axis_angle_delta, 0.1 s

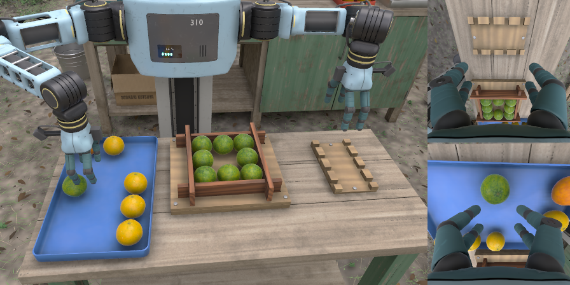R 424 -249 86, 0 1 -100, -100 -1 0, 58, tips 19 -37 131, 19 37 131, -19 37 131, -19 -37 131. L 379 388 201, 0 0 -100, 100 1 0, 100, tips 19 58 131, 19 -58 131, -19 -58 131, -19 58 131. Base. Camera 1055 -17 692, -76 9 -65, 10 99 3

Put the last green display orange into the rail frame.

right position: 0.5 -3.9 -0.4; rotation: -0.99 -0.09 -0.10 0.5; gripper: 5.9; thumb: 0.0 0.0 0.0; index: 0.0 0.1 0.0; middle: 0.0 0.0 0.0; ring: 0.0 -0.1 0.0
left position: 0.0 0.0 0.0; gripper: 9.9; thumb: 0.0 -0.1 0.0; index: 0.0 0.0 0.0; middle: 0.0 0.0 0.0; ring: 0.0 0.0 0.0
base: 0.0 0.0 0.0
